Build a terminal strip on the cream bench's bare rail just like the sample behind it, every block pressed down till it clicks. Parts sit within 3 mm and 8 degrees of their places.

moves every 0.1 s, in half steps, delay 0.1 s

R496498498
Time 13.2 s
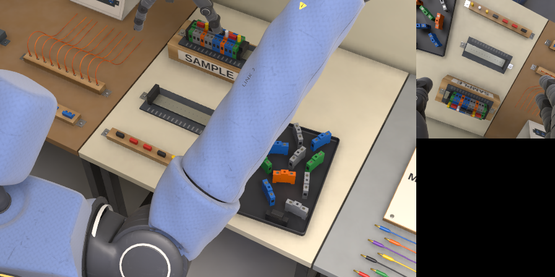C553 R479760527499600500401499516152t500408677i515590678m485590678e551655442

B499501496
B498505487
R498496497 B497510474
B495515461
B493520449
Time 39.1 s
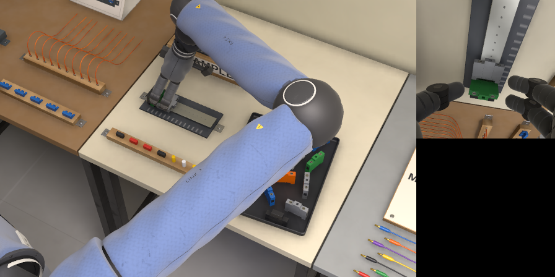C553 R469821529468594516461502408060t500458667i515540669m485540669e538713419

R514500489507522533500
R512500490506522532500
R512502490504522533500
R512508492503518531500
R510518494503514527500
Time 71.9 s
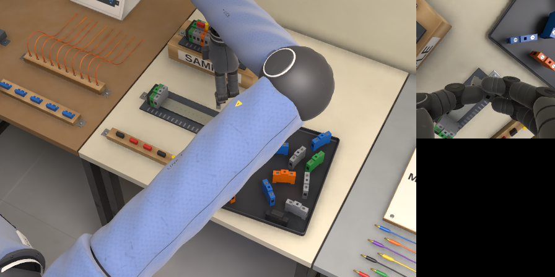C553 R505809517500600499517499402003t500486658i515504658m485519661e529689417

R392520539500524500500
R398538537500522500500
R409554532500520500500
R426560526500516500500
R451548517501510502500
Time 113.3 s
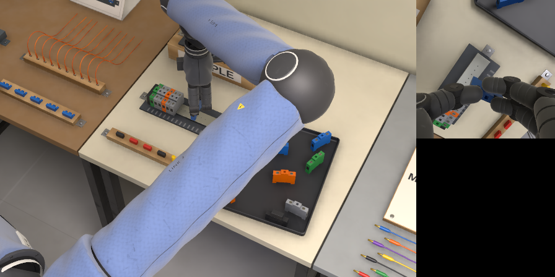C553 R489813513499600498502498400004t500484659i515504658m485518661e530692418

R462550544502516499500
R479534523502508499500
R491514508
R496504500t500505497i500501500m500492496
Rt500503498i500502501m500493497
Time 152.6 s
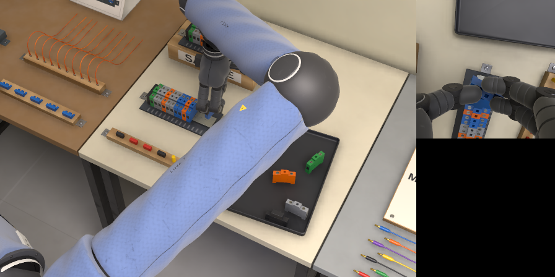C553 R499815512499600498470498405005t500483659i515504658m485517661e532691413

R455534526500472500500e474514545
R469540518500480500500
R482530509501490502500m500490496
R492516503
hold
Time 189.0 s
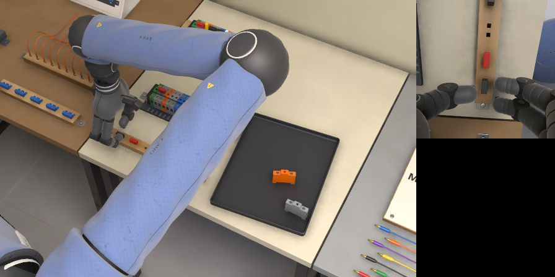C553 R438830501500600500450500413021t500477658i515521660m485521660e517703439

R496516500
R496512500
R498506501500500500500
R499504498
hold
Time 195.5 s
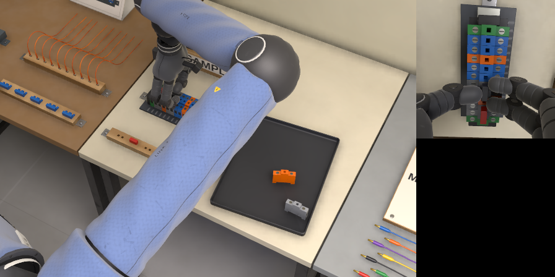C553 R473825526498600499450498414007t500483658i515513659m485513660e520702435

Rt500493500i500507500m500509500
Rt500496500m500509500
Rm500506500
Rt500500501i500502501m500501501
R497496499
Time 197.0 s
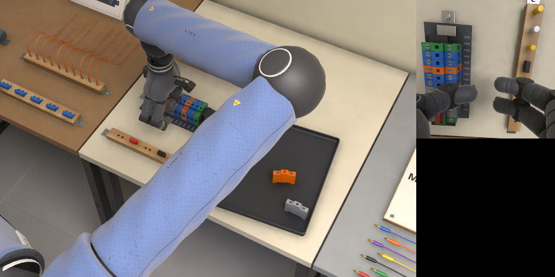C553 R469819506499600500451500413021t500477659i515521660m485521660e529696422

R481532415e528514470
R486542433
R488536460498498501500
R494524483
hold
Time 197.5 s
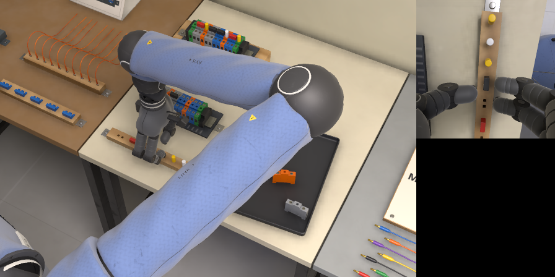C553 R465827487500600500451500413021t500478659i515521660m485521660e536700415

R497502499
hold
hold
R497504499500502500500
R497510499
R497516499499502498500
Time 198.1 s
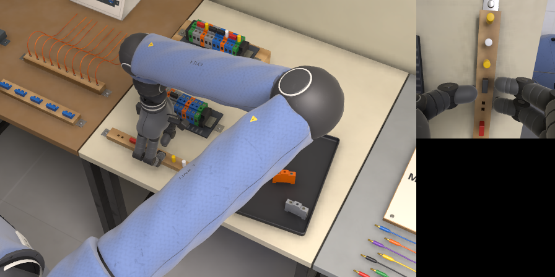C553 R465830486500600500450500413021t500478659i515521660m485521660e536701415

R497518499
R497516499
R498510501
R498506501
R497504499
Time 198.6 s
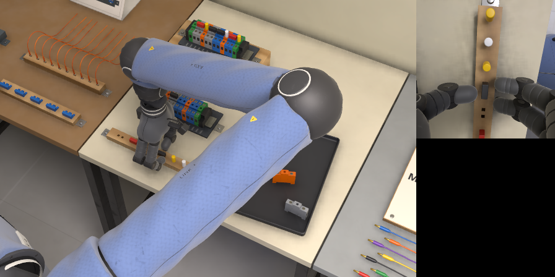C553 R465834486500600500450500413021t500478659i515521660m485521660e536704417

hold
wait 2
Rt500505500i500495500m500495500
hold
Rt500505500i500495500m500495500
Rt500503500i500495500m500495500
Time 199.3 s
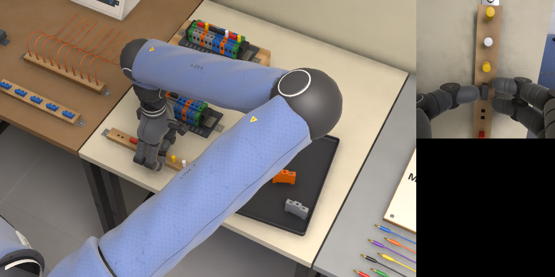C553 R465834486500600500450500413014t500481659i515517660m485518660e536704417

Rt500503500i500495500m500495500
Rt500503500i500495500m500495500
Rt500499500i500494500m500495500
Rt500500499i500499499m500499499
Rt500503497i500498498m500499498
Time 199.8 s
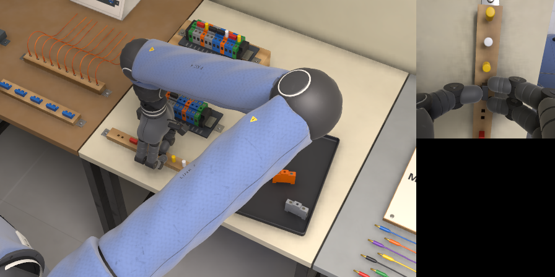C553 R465834486500600500450500413005t500484659i515512661m485512660e536704417

Rt500506497i500498498m500498498
Rt500507497i500496498m500496498
Ri500496498
R497496499m500495498
R497492499i500495497
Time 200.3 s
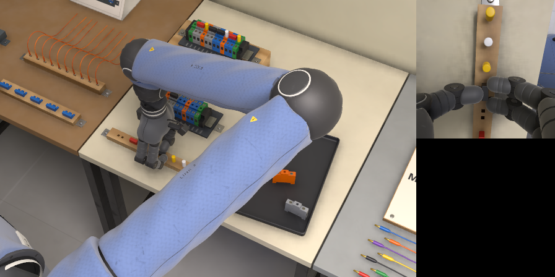C553 R465834486500600500450500413003t500485658i515511660m485512660e536704417

R498484501
R498478501
R498474504
R498476508
R506468525502500499500
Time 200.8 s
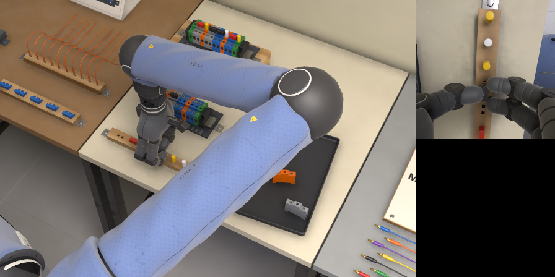C553 R465831486500600500450500413003t500485658i515511660m485511660e536702416

R515450545e487470499
R520440564502498499500e482466505
R523442576e475468513
R526458585502498499500
R531476592503498498500
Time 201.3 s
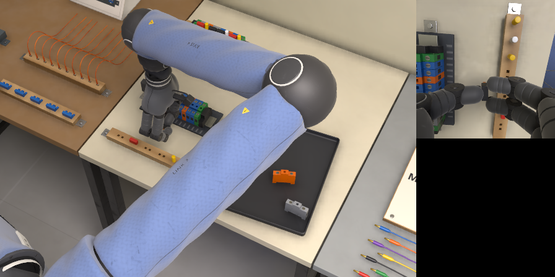C553 R469819499500600501451501413003t500485658i515511660m485511660e532695417

R531490589503498498500
R527496583503498498500
R521504565503498498500
R511516543503498498500
R503522519e495514515
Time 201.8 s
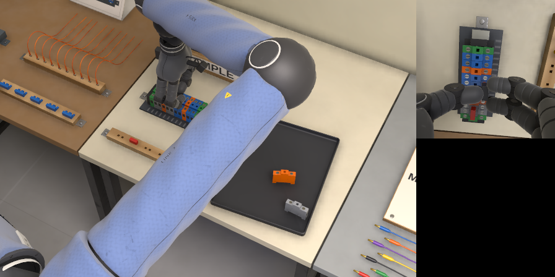C553 R477816520501600502452502412003t500485658i515511660m485511660e525696426

R499520506
R498512501
hold
R497500499502500499500
hold
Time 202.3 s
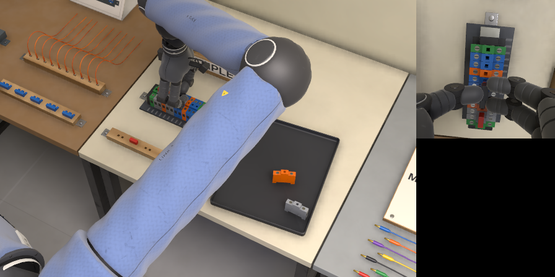C553 R478821523502600503453503412003t500485658i515511660m485511660e524698429

hold
R498498501500504500500
R498500501498506501500
R497502499498508501500
R497502499498508501500
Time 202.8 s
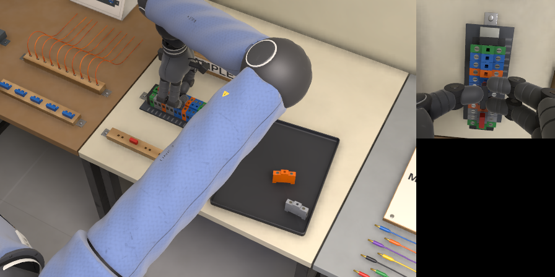C553 R478821523502600503451504413003t500485658i515511660m485511660e524698429

R497500499
R497500499
R497502499
R497504499
R497506499
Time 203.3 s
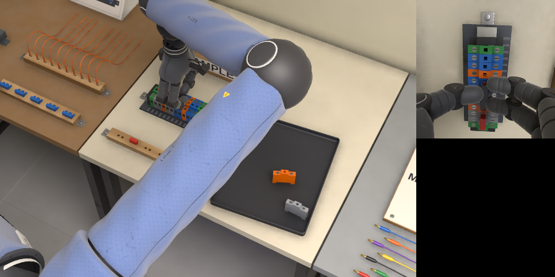C553 R478822523501600502448503415003t500485658i515511660m485511660e525699429

R496506500
R496504500
hold
hold
hold
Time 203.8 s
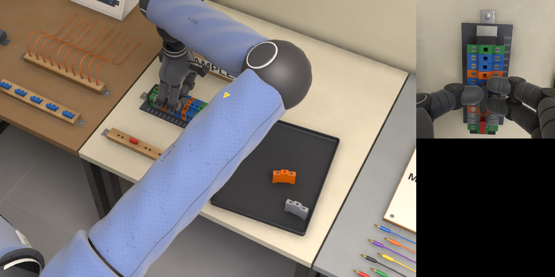C553 R478823523501600502448503415003t500485658i515511660m485511660e525700429

R498500501497502502500
R498502501492504503500
R498504501491504504500
R497504502492504503500
R498506501495502503500
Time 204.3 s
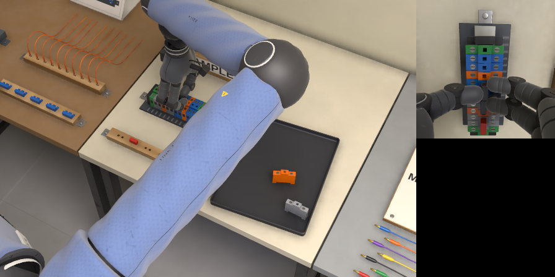C553 R478824523499600498446498416003t500485658i515511660m485511660e524702431

R498508501
R498506501
hold
R497500499
R497498499
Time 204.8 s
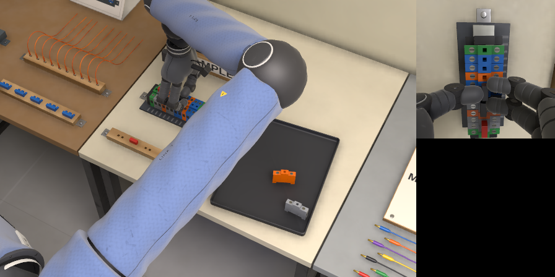C553 R478825523497600496446495416003t500485658i515511660m485511660e523703432

hold
R497496499
hold
hold
Rt500504499i500497499m500496498
Rt500501499i500499499m500499499
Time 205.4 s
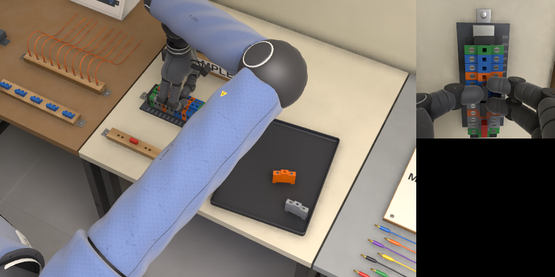C553 R478825523498600496446495416003t500485658i515511660m485511660e523703432

Rt500499500i500501500m500501500
Rt500498500i500502500m500502500
Rt500497500i500503500m500503500
Rt500496500i500504500m500504500
Rt500494500i500508500m500507500
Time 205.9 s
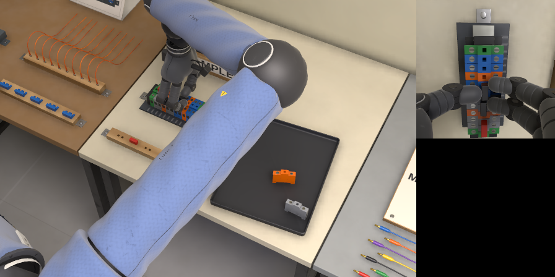C553 R478825523498600496446495416008t500483658i515513660m485513660e523703432

Rt500496500m500506500
hold
Rm500502500
hold
R498488501
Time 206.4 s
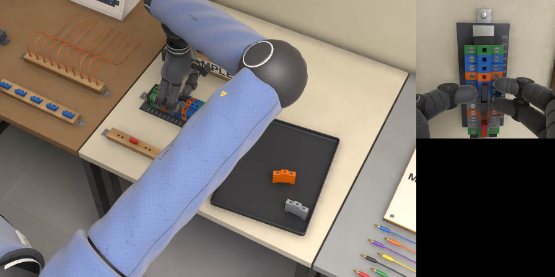C553 R478825523498600496446495416021t500477658i515521660m485521660e523703432

R496480500
R488476493
R479478482502500499500
R459486467502498499500
R439494449502496499500e503490491
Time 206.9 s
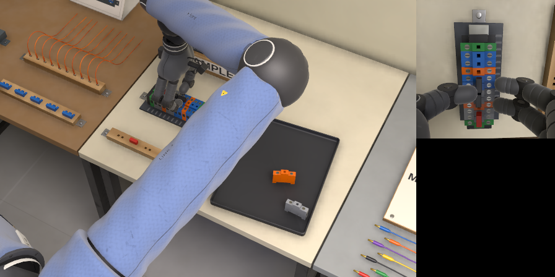C553 R476821521498600497446496416021t500477658i515521660m485521660e523700431

R424500437502496499500
R419498433503496498500
R417502430502494499500
R419508433502494499500
R430524443502496499500e495512510
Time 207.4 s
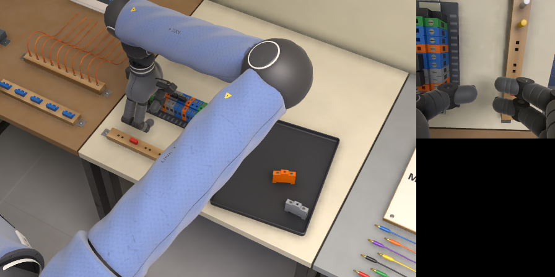C553 R456821504500600499449499414021t500477658i515521660m485521660e525698428

R446536456500496500500e495520515
R467534474
R482522488
R493510497
R497502499500500500500
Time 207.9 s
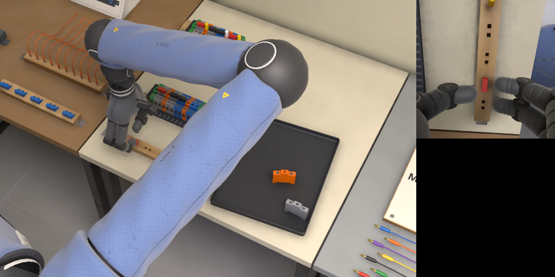C553 R447828496500600500451500413021t500477658i515521660m485521660e524702431

hold
hold
R497506499
R497512499500502500500
R498518501
R497518502
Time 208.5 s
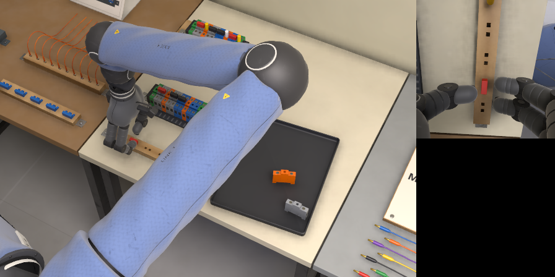C553 R447830496500600500450500413021t500477658i515521660m485521660e524703431

R496516500
R497510499
R497506499
R497504499
hold
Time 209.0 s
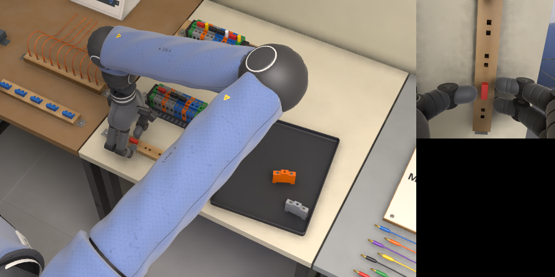C553 R447834496500600500450500413021t500477658i515521660m485521660e524706433

R498498501
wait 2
Rt500505500i500496500m500496500
Rt500506500i500495500m500495500
Ri500495500m500495500
Rt500503500i500495500m500495500
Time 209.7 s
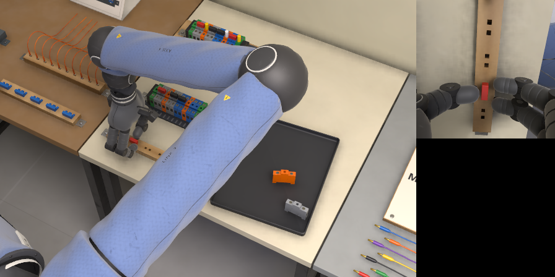C553 R447834496500600500450500413014t500481658i515518660m485518660e524706433

Rt500503500i500495500m500495500
Rt500503500i500495500m500495500
Rt500504500i500495500m500495500
Rt500500499i500499499m500500499
Rt500502498i500498498m500499498
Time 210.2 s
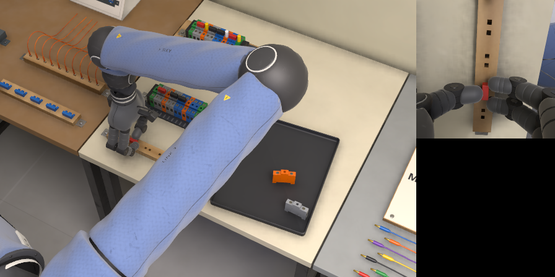C553 R447834496500600500450500413005t500485659i515512661m485512660e524706433

Rt500504496i500496497m500497497
Rt500505497m500496498
R497494499t500505497i500496498m500495498
R497490499t500505498
R497482499i500496498
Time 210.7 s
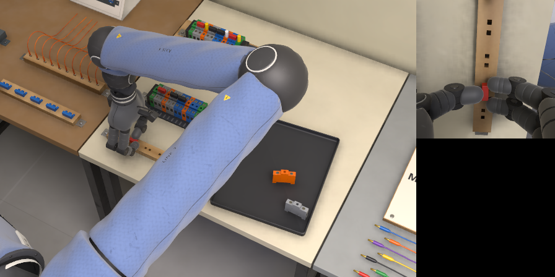C553 R447834496500600500450500413004t500485658i515512660m485511659e524706433

R498476501
R505472504
R516468511
R541456523e508472476
R564444537498500501500e511466469
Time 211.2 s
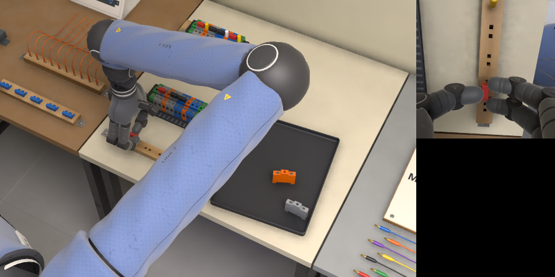C553 R448828497500600500450500413003t500486658i515512660m485511659e525702430

R585454547e515476469
R594478554497500502500e512494482
R602492558
R597496559
R585498547499500498500
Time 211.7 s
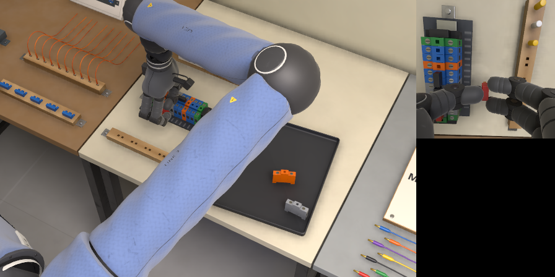C553 R471820510498600498450497413003t500486658i515512660m485511659e528697424

R568498539
R540502524
R518504512
hold
R498500501
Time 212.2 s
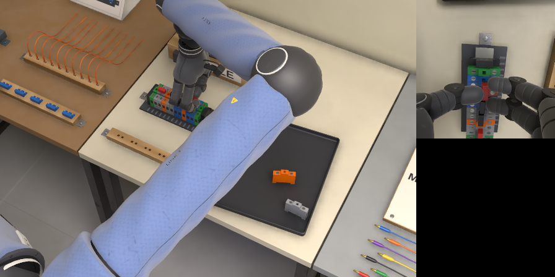C553 R486820518498600497450497413003t500486658i515512660m485511659e528699425

hold
hold
R496500500499504498500
R496502500496508498500
R497504502
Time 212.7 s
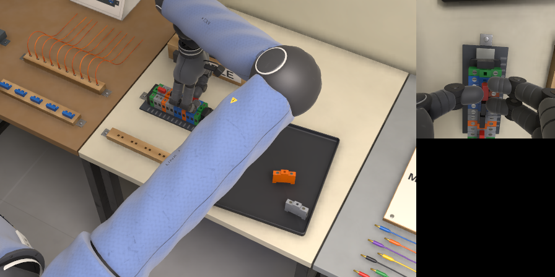C553 R486821519499600497449497414003t500486658i515512660m485511659e528699425

R498504501
R499504498
R496504498
R497506499
R497508499
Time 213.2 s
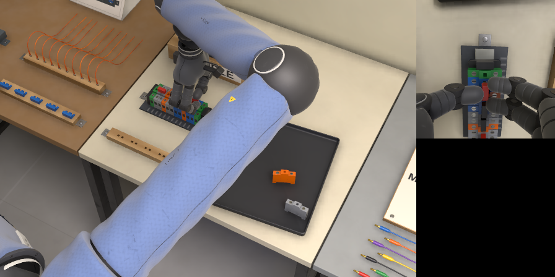C553 R486823519500600496447496415003t500486658i515512660m485511659e527700426

hold
hold
hold
R497502499
R498506501
R498510501
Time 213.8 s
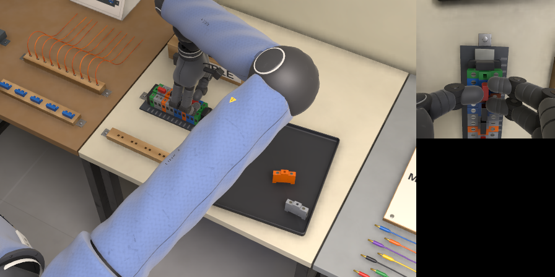C553 R486824519500600496447496415003t500486658i515512660m485511659e527701427

R497510502
R496506500
hold
R497500499e498500501
R497498499e498500501
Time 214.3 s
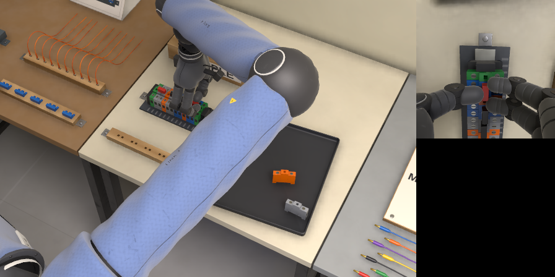C553 R486825519500600496447496415003t500486657i515511659m485511659e528702427

R497498499500500500500e498500501
hold
R496498500
hold
Rt500503499m500496498
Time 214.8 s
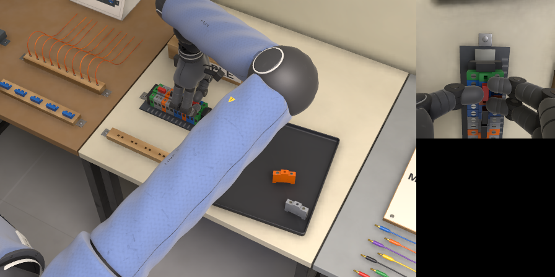C553 R486825519499600496447496415003t500486657i515511659m485512660e527701427

R497498499t500501500i500499500m500499500
R497496499t500499500i500501500m500501500
Rt500498500i500502500m500502500
R497496499t500497500i500503500m500503500
R497494499t500496500i500504500m500504500
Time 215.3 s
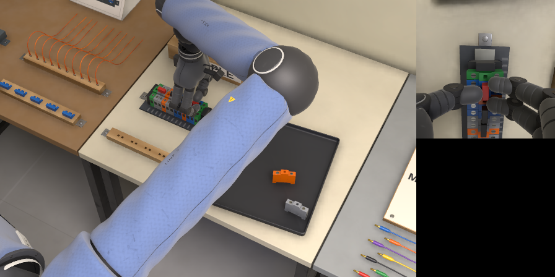C553 R486825519499600496447496415006t500484658i515513660m485513660e527701427

R497490499t500488501i500513500m500513500
R497484499t500481503i500520501m500520501
R498478501t500481509i500525514m500525514
R498476501t500482516i500519516m500519516
R497476499
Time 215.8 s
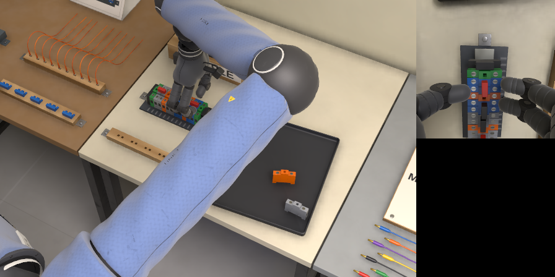C553 R486822519499600496447496415046t500465662i515533665m485534665e527700426

R495480492500504500500i500504504m500504504e497484495
R490484480500508500500e495474489
R480490458500516500500t500500499i500501501e503472479
R471494436500524500500t500499499e519486466
R464496418500530500500e534500457
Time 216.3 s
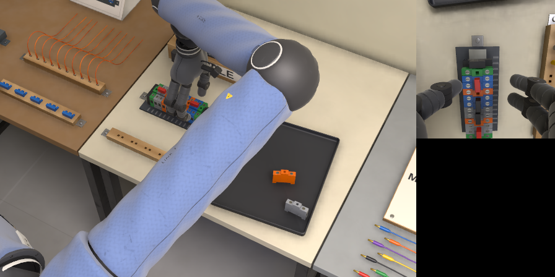C553 R484818514499600496442496418069t500454675i515545676m485545676e527694423

R461500411498534501500e538510456
R458500406497534499500t500504500
R461502411497534499500
R466512425497528499500
R475524442497522502500
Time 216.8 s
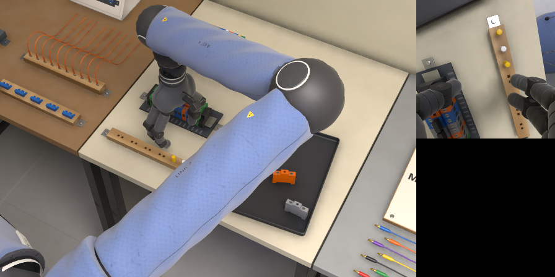C553 R475818492499600497421497439070t500453675i515546677m485545676e535694411

R484524468497512502500
R490520485498506501500
R495510496
hold
hold
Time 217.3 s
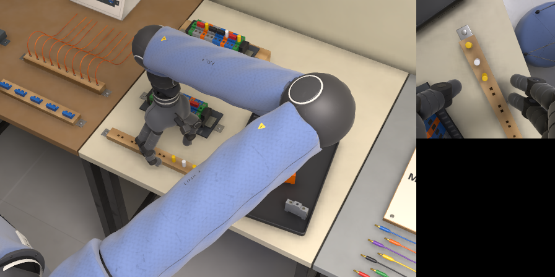C553 R472824483498600496415496448070t500453675i515546677m485545676e539698409

hold
Rt500504502i500497502m500497502
Rt500503502
Rt500504501
Rt500506500i500496501
Rt500507501i500496501
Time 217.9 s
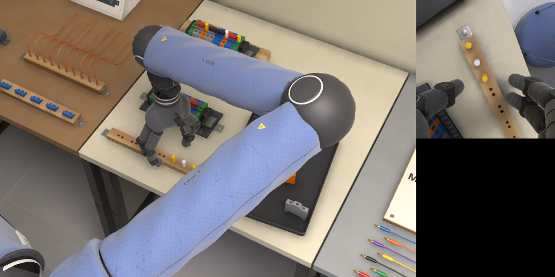C553 R472823483497600496415496448064t500457677i515543679m485543678e539698409

Rt500506501i500495501
Rt500507500i500495500
Rt500508500i500494500
Rt500508500i500494500
Rt500507500i500494500
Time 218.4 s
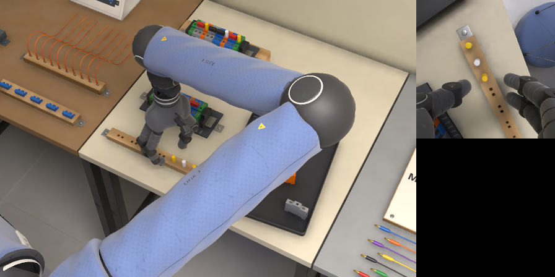C553 R472823483497600496415496448048t500468678i515535679m485542678e539698409

Rt500508499i500494500
Ri500494500
Rt500504499i500494499
Ri500494499
Ri500494499
